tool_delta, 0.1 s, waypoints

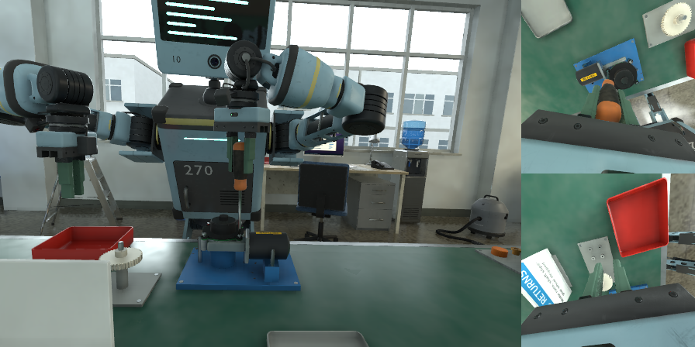R -385 131 535, 0 100 0, -3 0 100, 19. L -40 70 553, 1 100 1, -84 0 54, 29. Base. Camera 318, 1 15 99, 100 -4 0

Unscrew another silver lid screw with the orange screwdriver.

R500500500 L500500501500500500471 B500500500
